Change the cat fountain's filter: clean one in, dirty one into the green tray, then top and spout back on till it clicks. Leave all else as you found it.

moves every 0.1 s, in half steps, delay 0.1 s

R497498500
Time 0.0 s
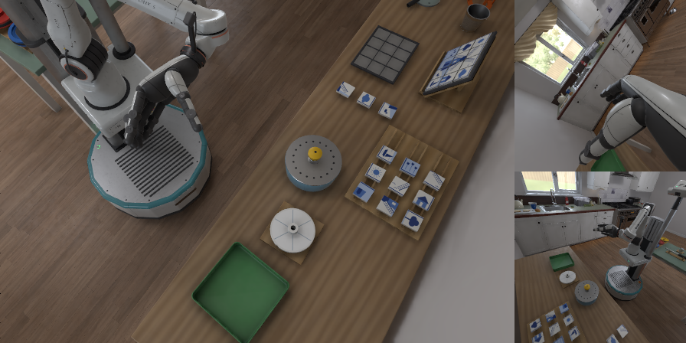C566 R441672352513516402402518490136t521485675i530648677m506649678r482650673l460647646e371631445

Ri499500500m500498500
Ri497500500m500473498r500485502l500497502
Ri494500500m501437479r501441491l502469509
Ri493500499m502423446r502416458l509424494
Rm503445439r503430425l510414454
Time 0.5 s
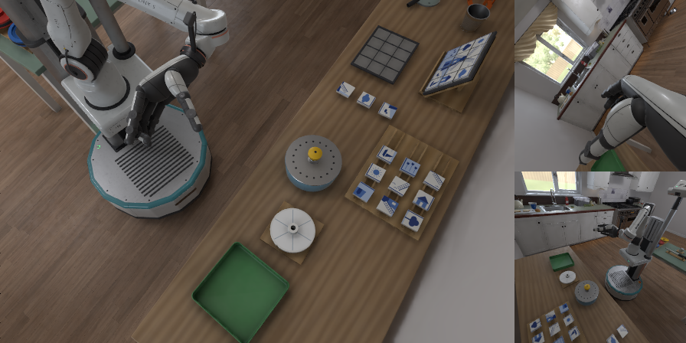C566 R441672352513516402402518490118t521485675i525648677m506600666r483607670l462626654e371631445

Rm502478457r502469440l506446436
Rr501494470l501486452
Rm500499491r501500495l500501478
Ri500501500m500500494r501500493l501502491
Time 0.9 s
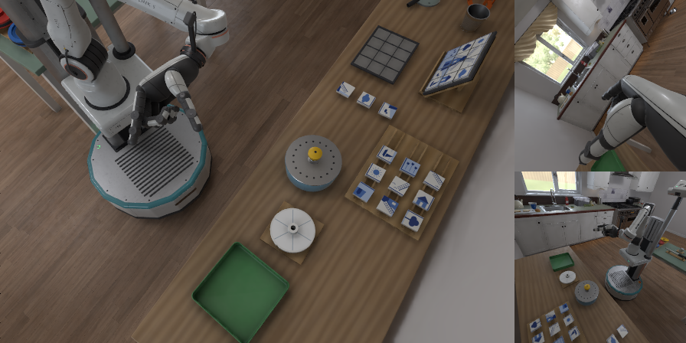C566 R441672353513516402402518490097t521484675i522643678m509562611r485556600l469554591e371631445

R507504502501498502500t500506501i500496500l501501495
R518510506503492503500t500511501i500490500
R537520511505486506500t500513501i500488500
R554530515509480511500t500513500i500489499
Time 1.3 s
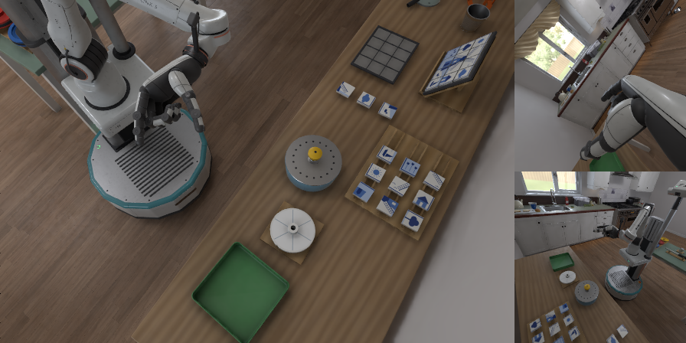C566 R445674353516518403402517487084t522493676i522635678m509562606r486557594l470556584e372632445

R569538518511474514500t499512500i499488500
R576542520513470513500t499512500i499488500
R582544521514470514500t500513500i500487500
R583544522513468515500t500512500i500488500
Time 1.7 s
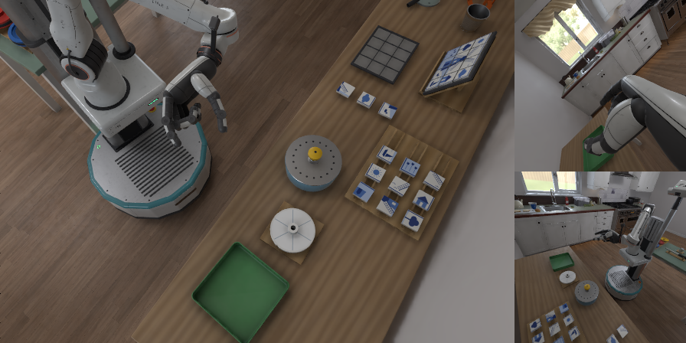C566 R461684358532528409405509470061t521509677i521620678m509562606r486557594l470556584e377633445

R583546522514468517500t500511500i500489500
R582544521515468516500t500510500i500495500
R583544520514466514500t500499500
R583544520514466514500t501511499i501486498m500500497r500501497l500500498
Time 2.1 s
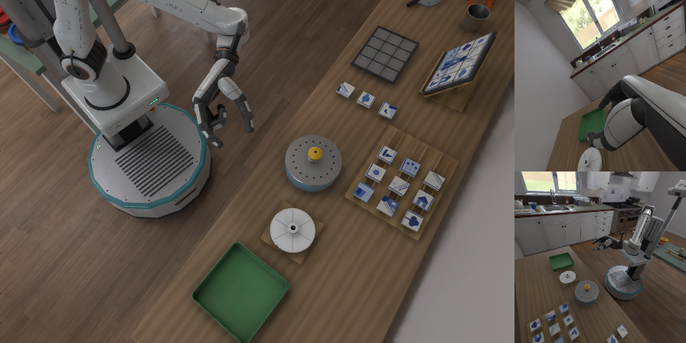C566 R481695363546541422414501450042t521522677i521608678m509562606r486557594l470556584e383635445

R582542521514468514500t500501500i500499500m500500499r499500500l501500500
R585542521515468516500i500500501l500500501
R586544520515468516500t500499500i499506501m500500502r500500501
R585544518514468514500t500501500
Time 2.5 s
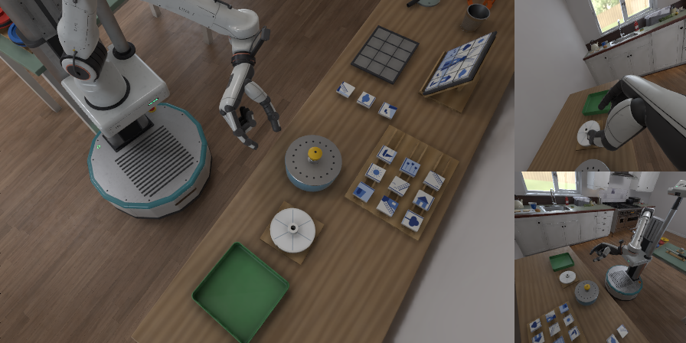C566 R501706368556555438427498432039t521524677i522606678m509562605r486557594l470556584e390638445

R585544518514466514500
R584540517514468514500
R578540516513470513500
R567538515510474510500
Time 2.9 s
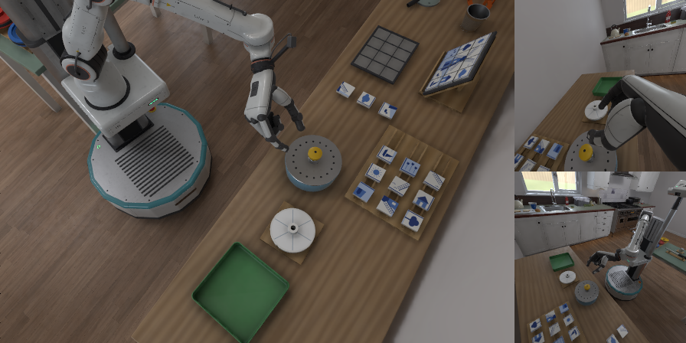C566 R520716373561567458444498417038t521526676i521607678m509562606r486557594l469556585e399643443

R547532510508480506500
R524528504504488505500
R507522502501494502500
R500512500
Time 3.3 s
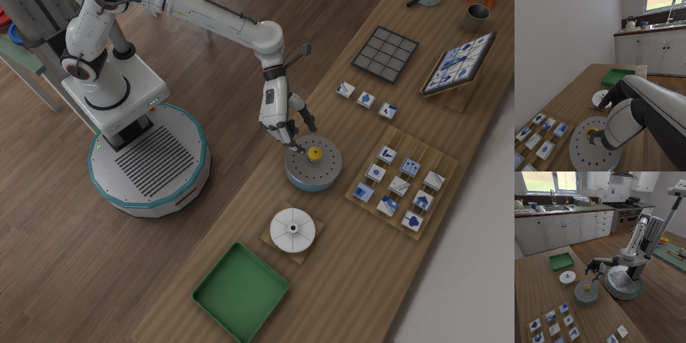C566 R530725376561572468454499411038t521526676i521607678m509562606r486557594l469556585e406647442

R497506500
R497504500
hold
hold
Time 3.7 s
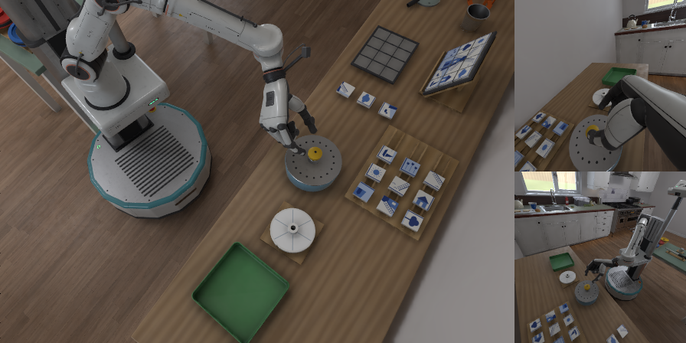C566 R530727376562572469455500411038t521526676i521607678m509562606r486557594l469556585e406648442

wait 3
R494496499
hold
hold
R497496500
hold
R498500501
R504512505500498500500
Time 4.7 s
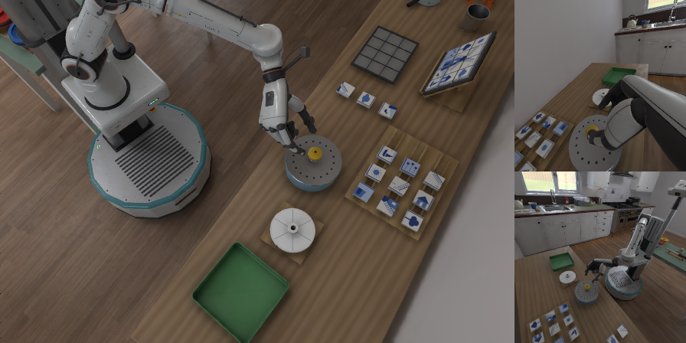C566 R530726376562572469455500411038t521526676i521607678m509562606r486557594l469556585e406648442

R512526505t500504500i500496500
R515540503502498499500t500506499i500494499m500500499l501500499
R517546502t501519497i502481497m500500496r500501497l501500497
R515548496t500503500i500496500m500500499r499500500l501500500
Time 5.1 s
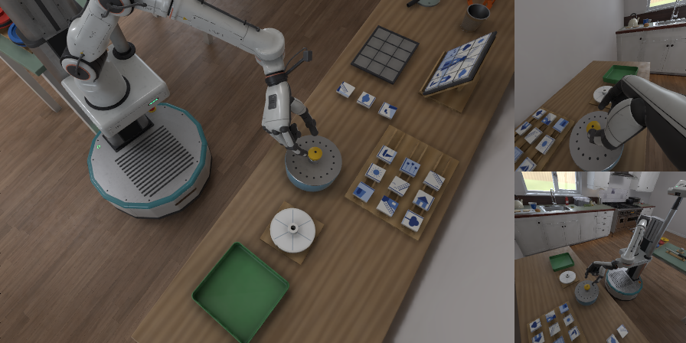C566 R532732377562572470456500410033t521529676i521604678m509562605r486557594l470556585e409650441

R513546494t501512498i501488498m500500498r500500498l500500498
R511542494t500491502i499509502m500500503r500500502l500500502
R506528495i499508501
R503512497t499490502i498511502
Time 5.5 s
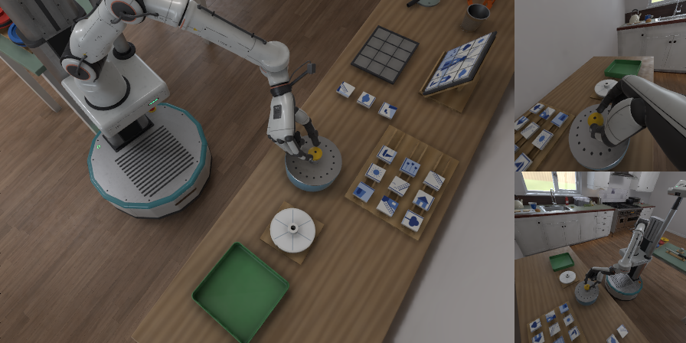C566 R536743376562572470456500410017t522539675i523593677m509562603r486557592l470556583e415656440

R499504498i499504500
R497496500i500501500
Rt500507500i500495500
Ri500494500
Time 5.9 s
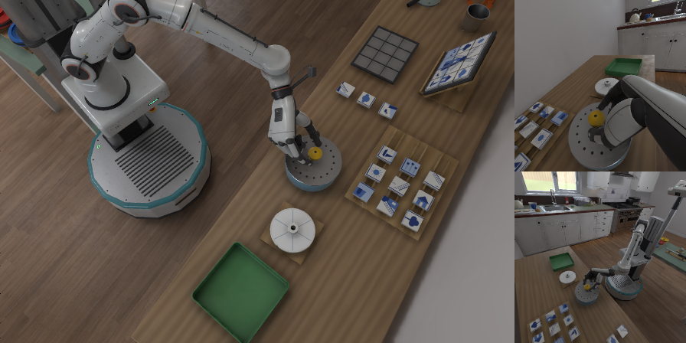C566 R537745375562572470456500410032t521529677i521604678m509562606r486557594l470556585e416657440

Ri500494500
Rt500501500i500493500
Ri500494500
Rt501511498i501490498m500500499r500500499l500500499
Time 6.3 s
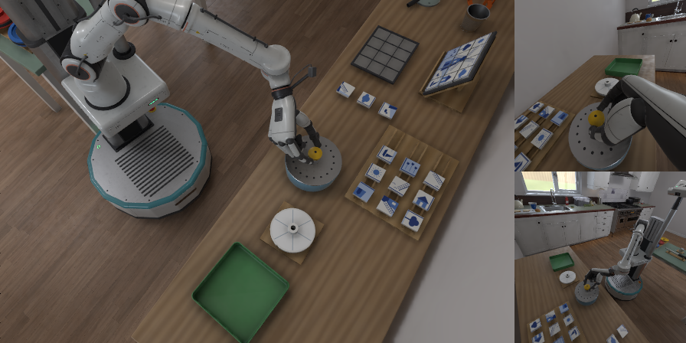C566 R537745376562572470456500410023t522535677i522598679m509562605r486557594l470556585e416657440

Rt502530491i504473491m500500496r500500496l500500496
Rt505546483i507458483m500499495l501500496
R497494500t505549480i508454480m500500495r500500496l501501496
R496484501t505549480i509453479m500500495r500500496l501501496
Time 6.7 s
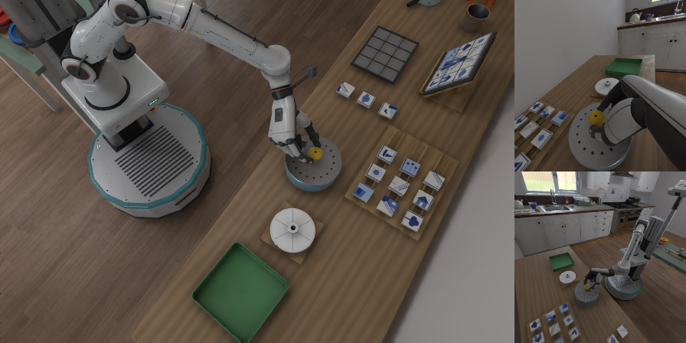C566 R537745375562572470456500410019t521538676i521595678m509561601r486557590l470556581e416657440

R496470501m500500496r500500496
R496458501m500500496r500501496l501501497
R496458501m500500496r500501496l500501497
R497480500m500500496r499501496l500501497
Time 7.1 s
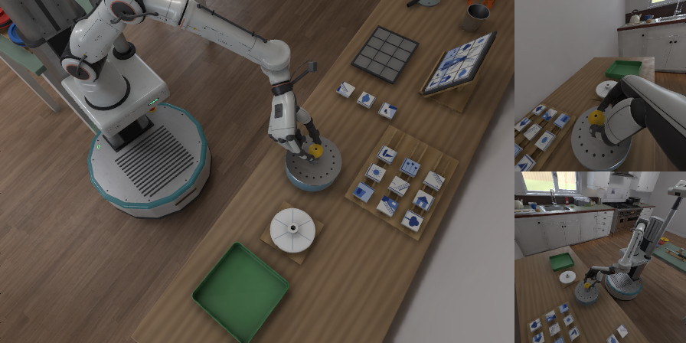C566 R537739376563572470456500410019t521539676i521596678m509562596r486558585l470557577e414655440

R499488498t506548481m500500496r499501496l500501497
R499488498
Rm500501497r500502498l500501498
hold
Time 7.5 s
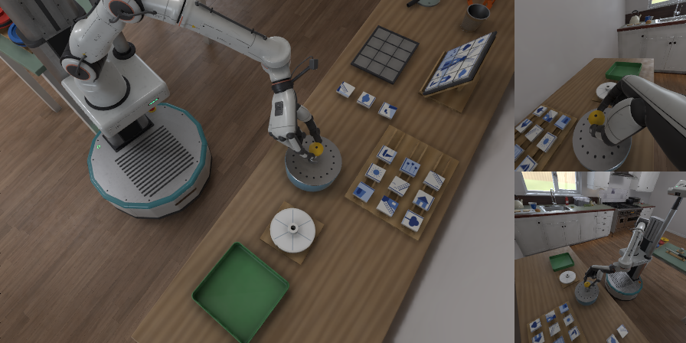C566 R537736375562572470456501410019t521538676i521596678m509562591r486559581l469559574e413654440

Rm500502498r500502498
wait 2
R494482499t505545482i508455481
R489468496500502500500t504539486i507461485r499501499
R470472483500508500500t503532490i505467489
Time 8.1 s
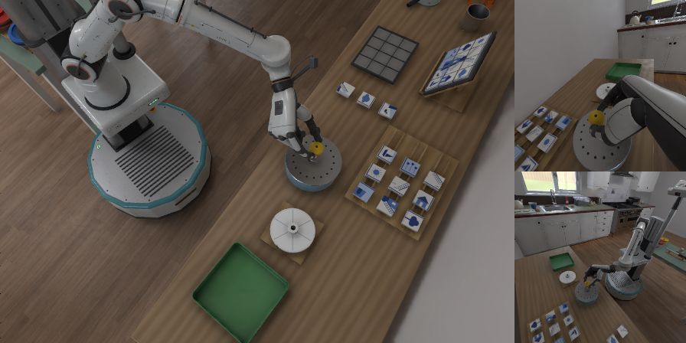C566 R536734375562572470456500410020t521538676i521596678m509564589r486561580l469559572e413654440

R449492467500516500500t503529491i503471490
R435516455500520500500t503526493i501473492
R428536453500522500500t503525493i504475493
R428546453500522500500t503523494i504477494
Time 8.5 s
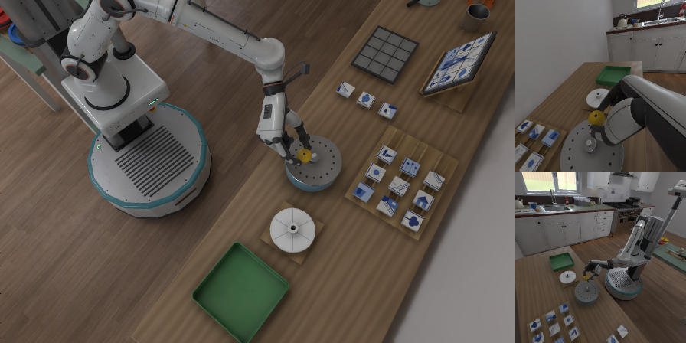C566 R525735367558572463446501416021t521537677i521596678m509564589r485561579l469559572e410651439

R427548452500524500500t502522494i503478494
R427548452498524501500
R428548453498524501500t502521495i503479494
R428546453500522500500
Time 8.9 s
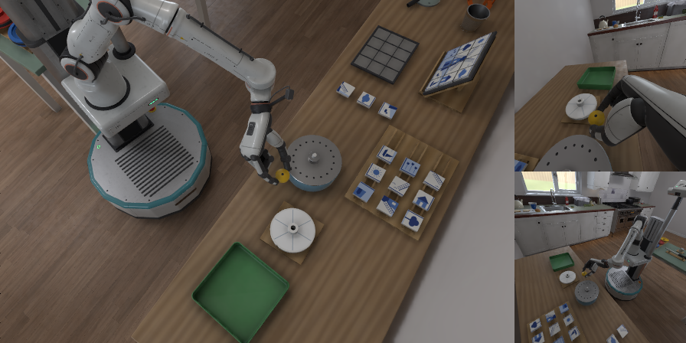C566 R509746356551572453432500427021t522537677i521596678m509564589r485561579l469559572e409651435

R431548453500522500500
R439552460498520501500t502521495i503480495
R453554471498516501500
R472554484
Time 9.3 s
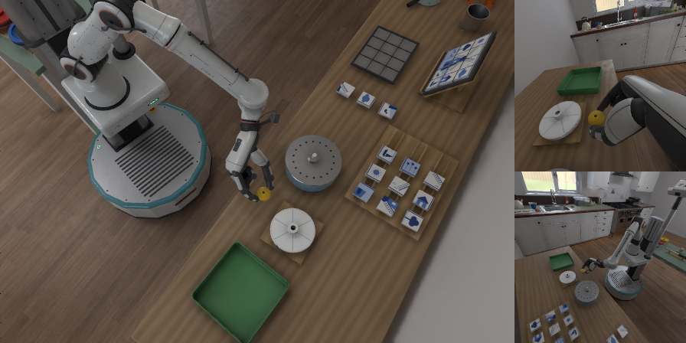C566 R495757346544572446422500437022t521537677i522596678m509564589r485561579l469559572e411654431

R489550493500504500500
R497536500
R498522501
R498508501
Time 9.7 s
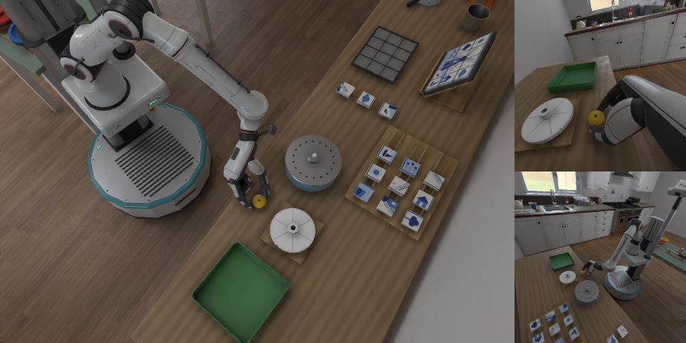C566 R493767345542572444420500440021t521537677i522596678m509564589r485561579l469559572e415658429

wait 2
R497500500t500510498i501490498
Rt499500500i500499500
Rt500499500i500501500
Rt500499500i500502500
Rt500498500i500502500
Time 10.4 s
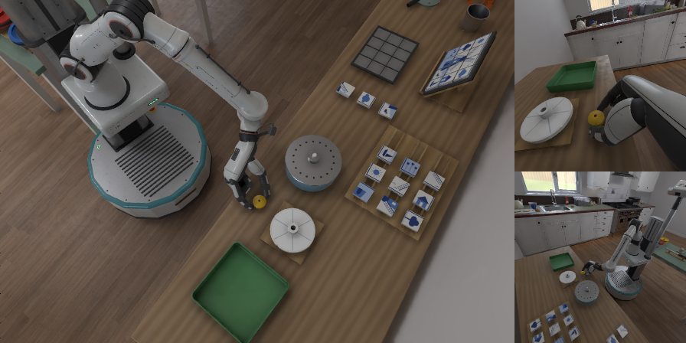C566 R493768345542572444420500440024t522535677i522598679m509564589r485561579l469559572e415659428

Rt500498500i500502500
Rt500493500i500506500m500499506r500498505l501498504
Rt500495500i500504500m500499508l500498504
Rm500499508r500497510l501497508
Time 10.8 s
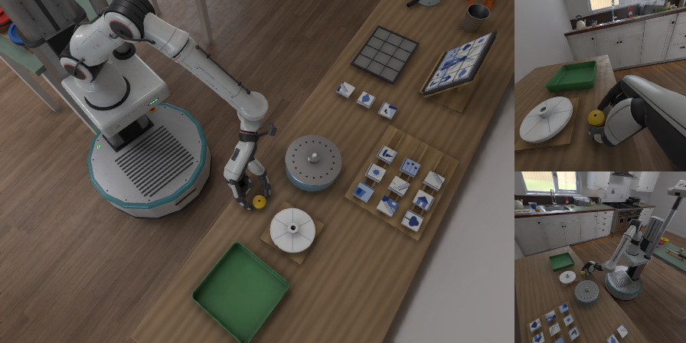C566 R493768345542572444420500440030t522531677i522602679m509563592r485560582l469558574e415659428

Rm499500509r500499506l500499505
Rm499499508r500500505l501500504
Rm500500503r500500503l501500502
R498490501t500498500i500502500m500500503r500500503l501500502
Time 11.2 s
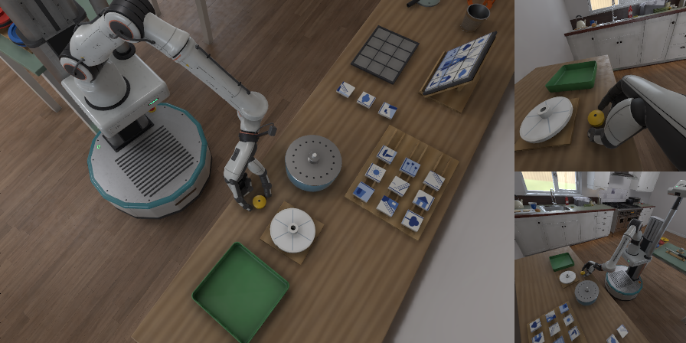C566 R493768345542572444420500440032t522529677i522604679m509562603r486558590l469556581e415659428

R498474501r500500503l500500502
R501456504500498500500r500499502l501500502
R509438511500496500500m500500501
R525434524500490500500r500499501l501499501
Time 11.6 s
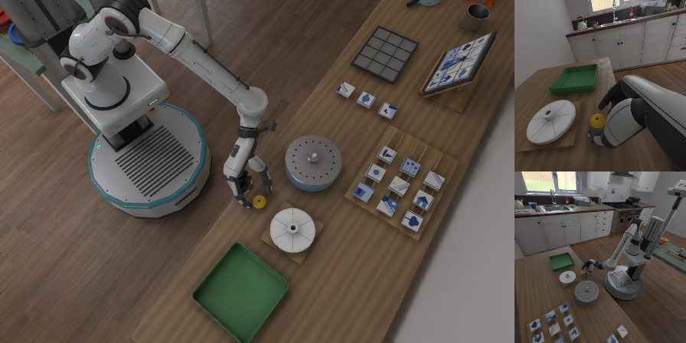C566 R493761345543572445421500439035t522528677i522606679m509562605r486557593l470556584e413657429

R546436540500484500500
R556448550500480500500
R565452558499476498500
R565454560499474498500
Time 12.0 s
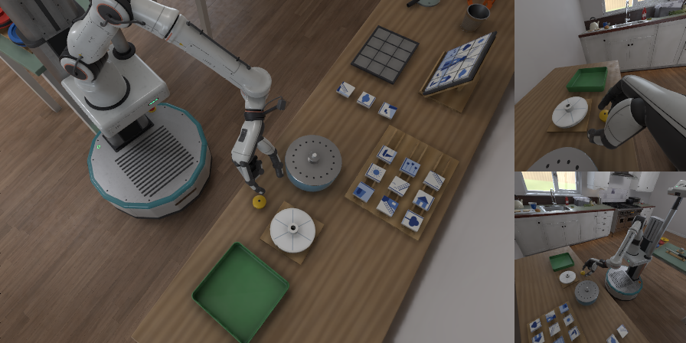C566 R505749355549572451429500429035t522528677i522606679m509562605r486557594l470555584e409652434

R564458559499474498500i499499499
R565458558500474497500
R565458558500474497500
R557466554500476500500
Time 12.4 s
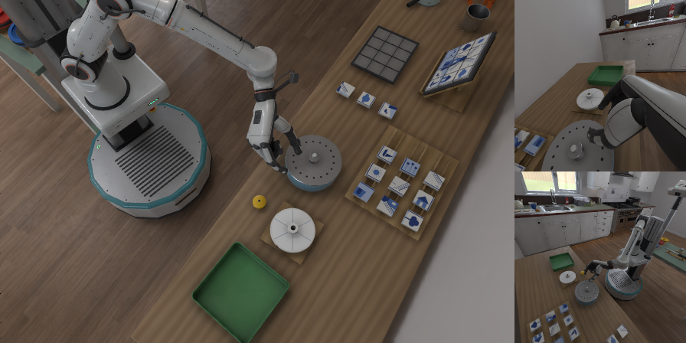C566 R520739369558571461444500417035t522528677i521605678m509562605r486557594l470555584e408650439

R551482546500480500500
R535502530500486497500
R518518516500492497500
R502520506
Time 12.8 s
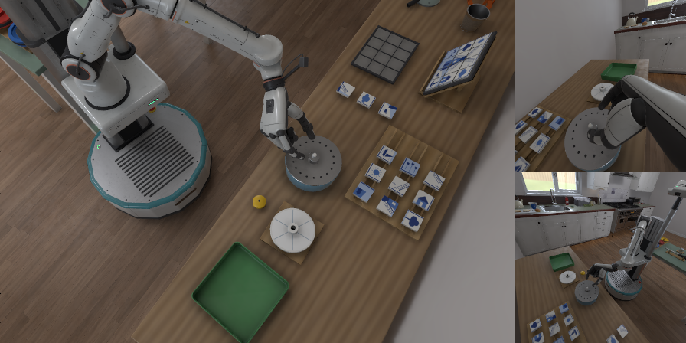C566 R531738378563571468455500411035t522527677i521605678m509562605r486557594l470555584e410651442

R498514501
R497508500500498500500
R497504500
hold
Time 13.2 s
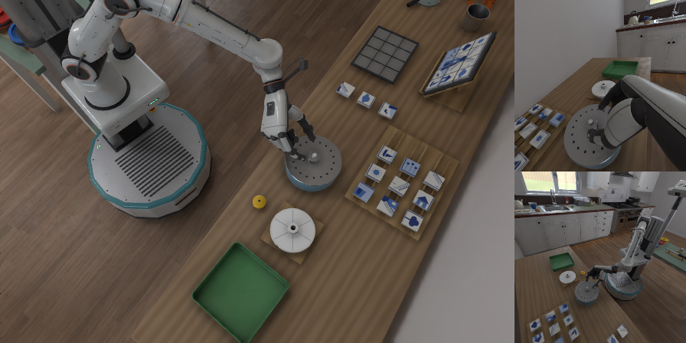C566 R531741378563571469456499410035t522527677i521605678m509562605r486557594l470555584e411652442

hold
R503510497t499506499i500496500
R509524492502500499500
R515534490t500505500i500496500
R517536489t500501500i500499500
